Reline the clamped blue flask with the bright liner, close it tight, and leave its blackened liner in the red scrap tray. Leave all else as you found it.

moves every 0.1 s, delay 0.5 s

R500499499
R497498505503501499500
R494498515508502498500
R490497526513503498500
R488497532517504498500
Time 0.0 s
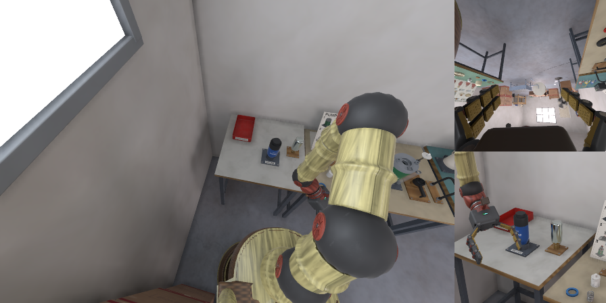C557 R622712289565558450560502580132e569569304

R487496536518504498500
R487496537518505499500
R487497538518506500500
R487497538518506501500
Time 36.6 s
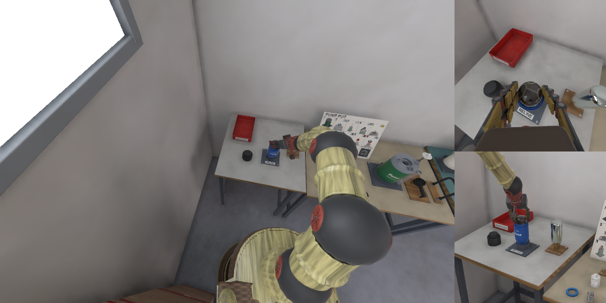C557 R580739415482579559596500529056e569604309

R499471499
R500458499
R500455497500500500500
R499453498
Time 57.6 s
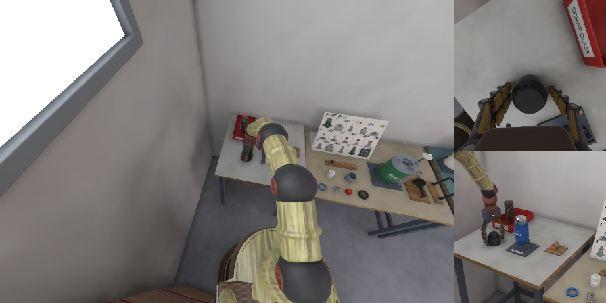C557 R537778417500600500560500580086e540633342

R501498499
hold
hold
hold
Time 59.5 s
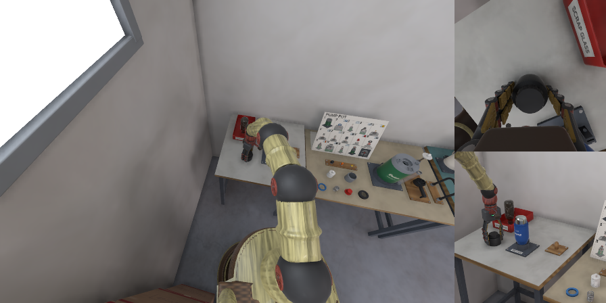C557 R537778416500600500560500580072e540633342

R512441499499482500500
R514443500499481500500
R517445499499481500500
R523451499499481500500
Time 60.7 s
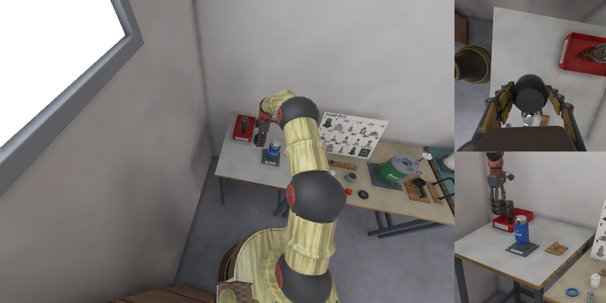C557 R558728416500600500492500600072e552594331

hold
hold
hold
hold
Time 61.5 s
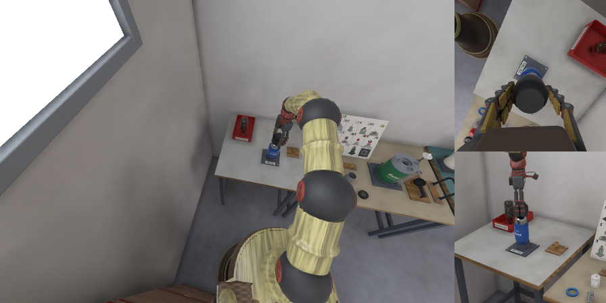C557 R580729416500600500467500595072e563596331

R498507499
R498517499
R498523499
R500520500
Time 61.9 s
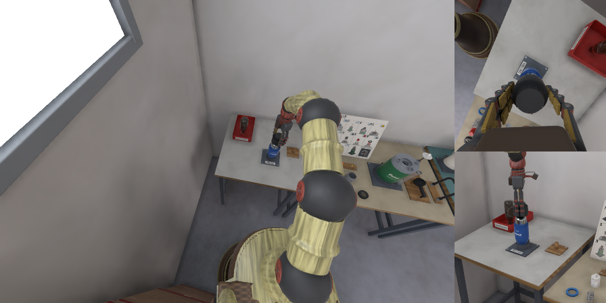C557 R579729416500600500467500595072e563596331

R500515499
R500511498
hold
R499501500
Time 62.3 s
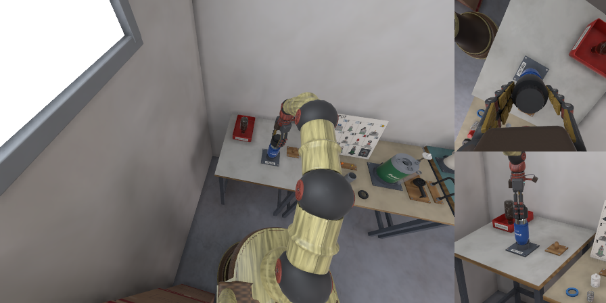C557 R579736416500600499467501595072e563600333

hold
hold
R499501500501521500500
R499501500501543500500
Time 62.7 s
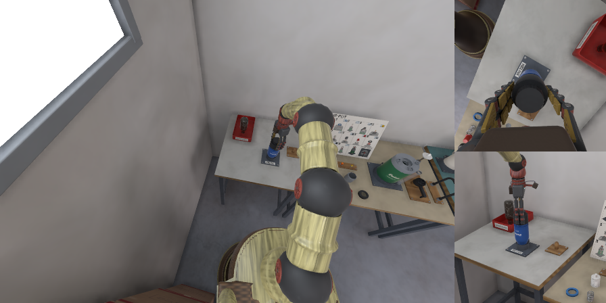C557 R579740416500600500467501595072e563604335

R499500500501553500500
R499500500501554500500
R499500500501554500500
R499500500501554499500
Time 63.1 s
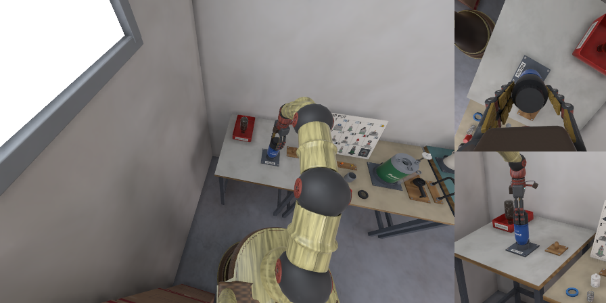C557 R579740417500600500486500599072e563604335

R499500500501554499500
R499500500501554499500
R499500500501554499500
R498500500501554499500
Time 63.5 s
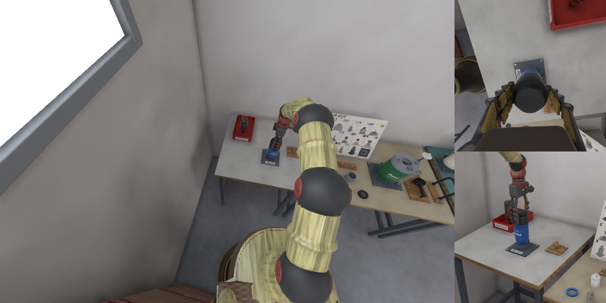C557 R579740416500600500559501581072e563604335

R498500500501554499500
R498500500501553498500
R498500500500553498500
R498500500500554498500
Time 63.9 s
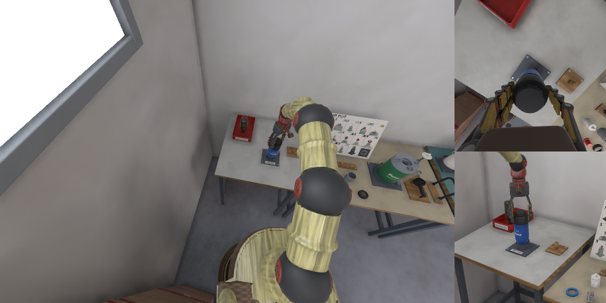C557 R579740416499600499599501517072e563604336

R498499500500554499500
R498499500500554499500
R498499500500554499500
R498499500500554499500
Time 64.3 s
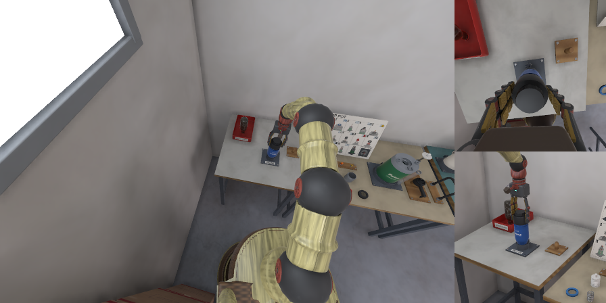C557 R579740416499600500588501452072e563604336

R498499500499553499500
R499499501499553499500
R499499501499554500500
R499499501499554500500
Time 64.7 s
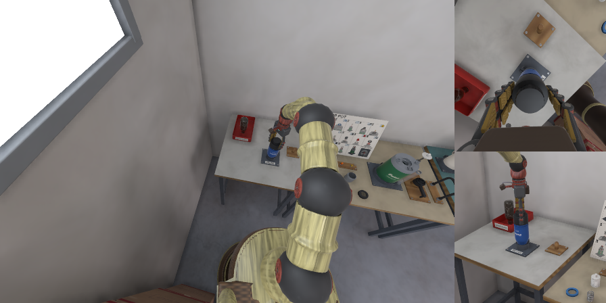C557 R579740416499600501520501402072e563604335

R499499500500554500500
R499499500500554500500
R499499500500554500500
R499499500500550500500
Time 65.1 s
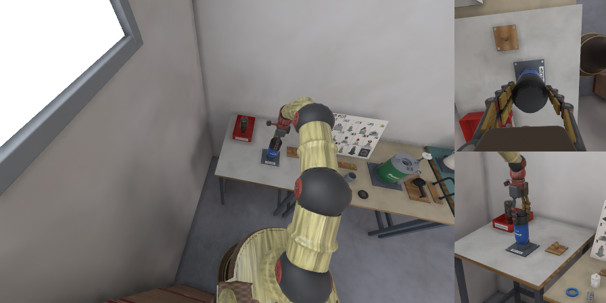C557 R579740416500600501455501411072e563604335

R499499500500532500500
R499499500501513500500
hold
hold
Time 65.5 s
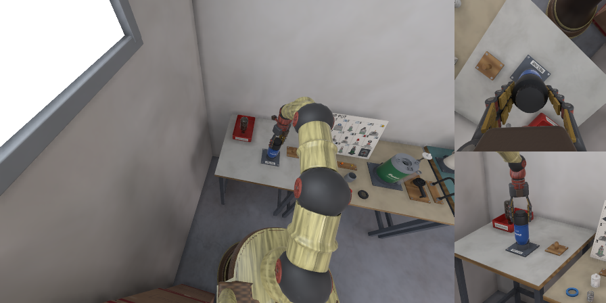C557 R579741416500600500403500477072e563604335

R499499500500500500510
hold
hold
hold
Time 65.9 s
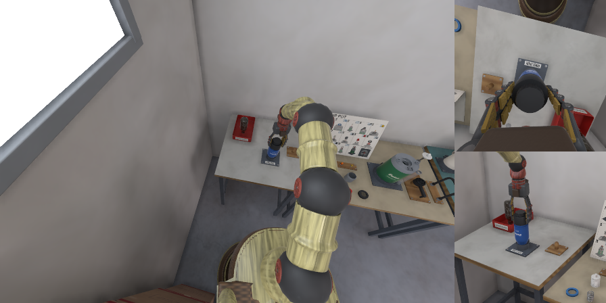C557 R579741416500600500400500496072e563604335

hold
hold
R500498498501497500500
R500498499500477500500
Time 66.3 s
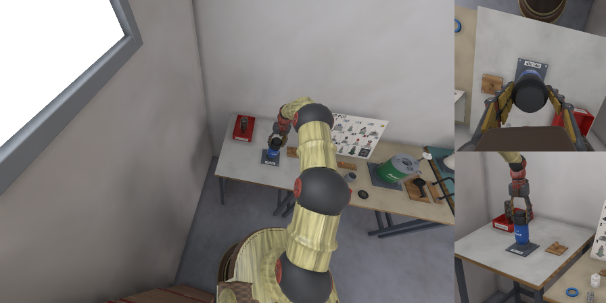C557 R579741416500600499400500496078e563604335

R500497499500456501500
R500497499500444501500
R500497498500442500500
R500497498500442500500
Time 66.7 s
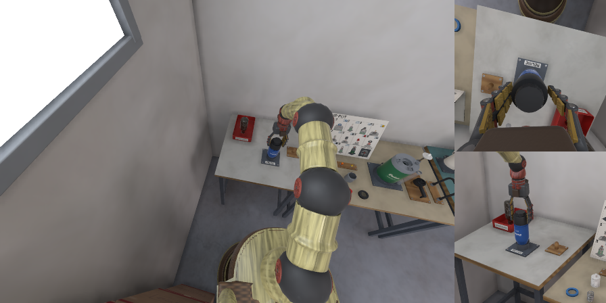C557 R579741416500600500400500491082e563604335

R499498499500443501500
R500499499500443501500
R500499499500442500500
R500497499500442500500
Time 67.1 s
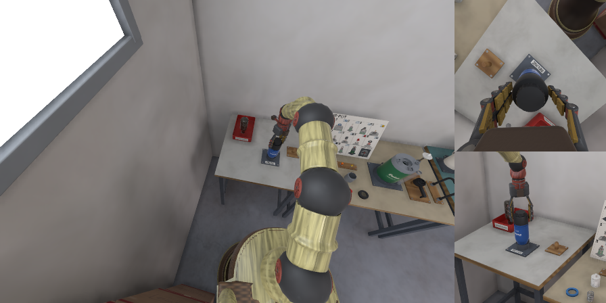C557 R579740416500600500436500423082e563603335

R500497498500443500500
R500498498500443501500
R500499498500442501500
R500499499500442500500
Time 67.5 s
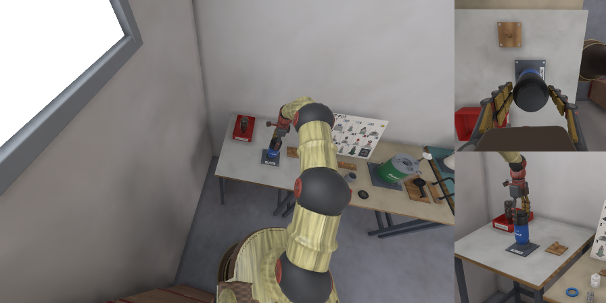C557 R579740416500600500504500400082e563603335

R500498499500443500500
R499498499500443500500
R500498499500442501500
R500498499500442501500
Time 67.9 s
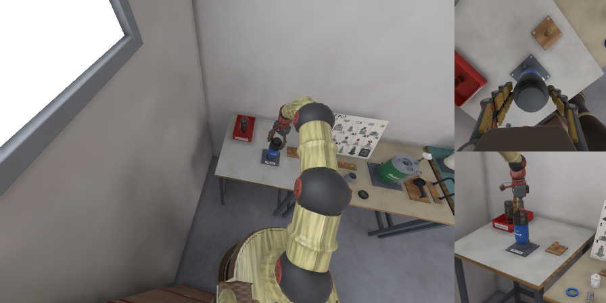C557 R579740416500600500583500444082e563603335

R500498499501443500500
R500498499501443500500
R500498499500442500500
R500498499500442500500
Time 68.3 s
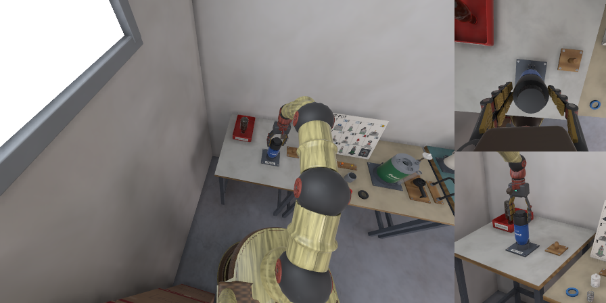C557 R579740416500600500597500524082e563603335

R499498499500442500500
R500498498500443501500
R500498499500443501478
R500499499500443500500
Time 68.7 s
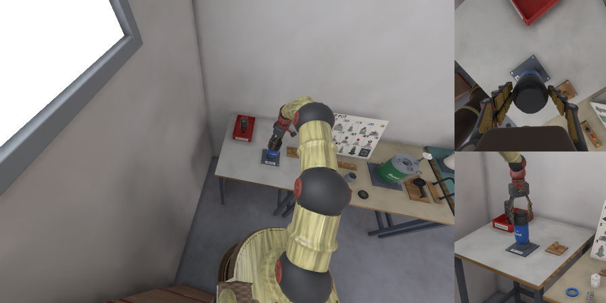C557 R579740416500600500557500582082e563603335

R499498499500446500500
R499498498500465500500
R500498498
hold
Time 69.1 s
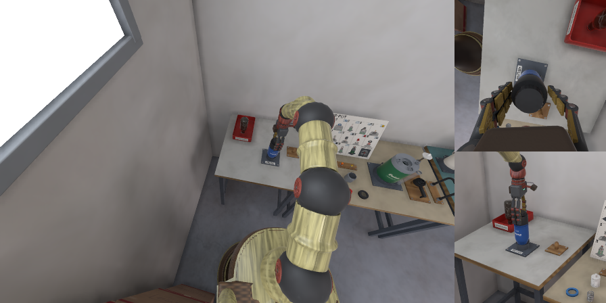C557 R579740416500600500467500595082e563603335

R499499500501504501500
R499499500501523500500
R499499500501545500500
R499499500501556500500
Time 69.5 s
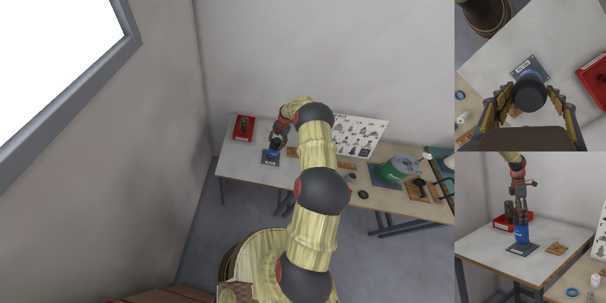C557 R579740416500600500432501573073e563603335

R499499500500558500500
R499499500500559500500
R499499500501559500500
R499499500501559500500
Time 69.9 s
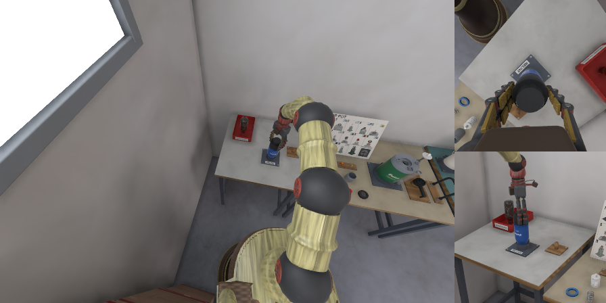C557 R579740416500600500458500591072e563603336

R499499500500558500500
R499499500500558499500
R499499500500559499500
R499499500501559499500
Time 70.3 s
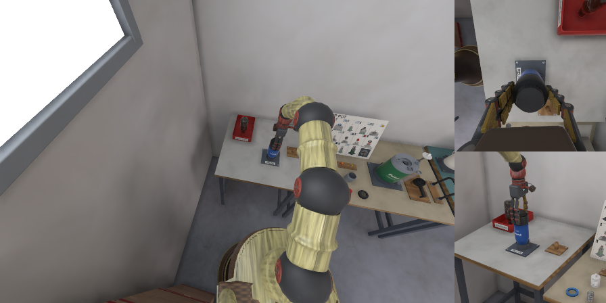C557 R579740416500600500539500592072e563603336

R499499500501559499500
R499499500501558499500
R499499500501558499500
R499499500501559498500
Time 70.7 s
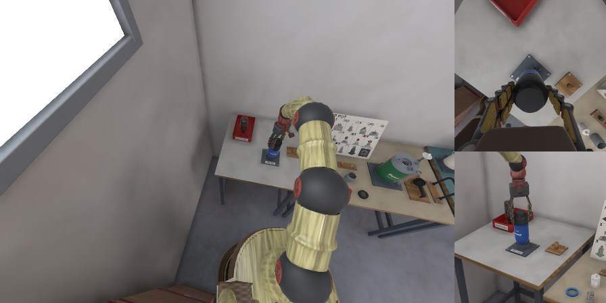C557 R579740416500600499597500523072e563603336

R499499500500559498500
R498499500500558498500
R498499500500558499500
R498499500500559499500
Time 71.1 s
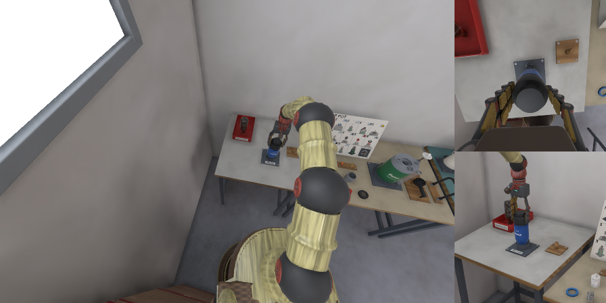C557 R579741416499600500583501444072e564603336

R498499500500559499500
R498499500500558499500
R498499500500558500500
R498499500500559500500
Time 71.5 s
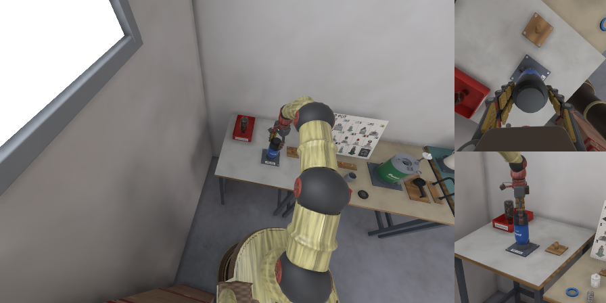C557 R579741416500600500514500401072e563603336

R498499500500559500500
R498499500500559500500
R499499501501555500500
R499499501501535500500
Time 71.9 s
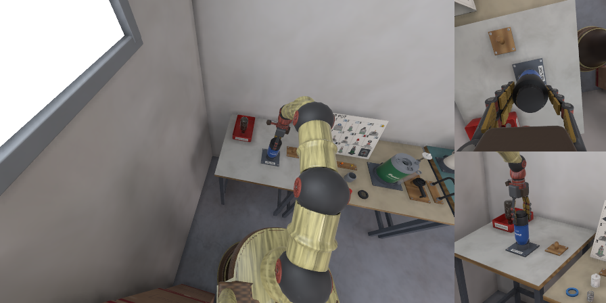C557 R579741416500600500436500423072e563603336

R499498501501514500500
Re498511501
hold
hold
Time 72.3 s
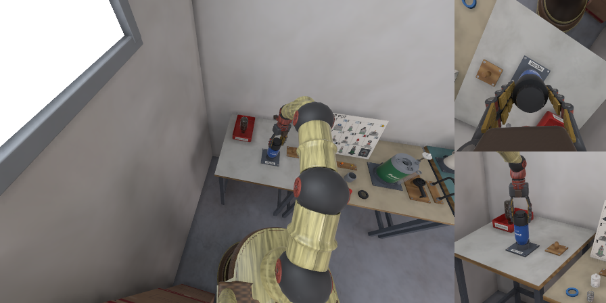C557 R579741416500600500401500484072e563603336

R499498500501500500510
hold
hold
hold
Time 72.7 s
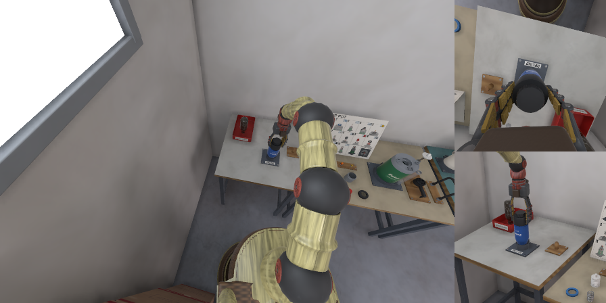C557 R579741416500600500400500496072e563604336

R499498499
hold
R500498498500497500500
R500498498500477500500
R500499499500456500500
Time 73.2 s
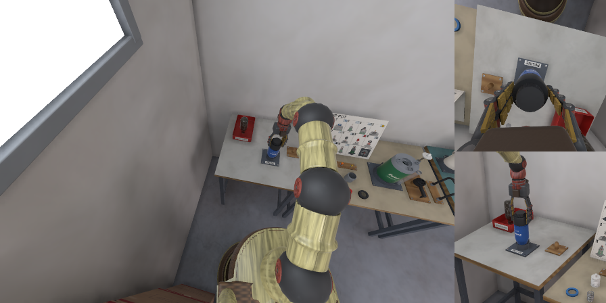C557 R579741416500600500400500496081e563604335

R500498499500445500500
R500498499500442500500
R500498499500442501500
R500498498500442501500
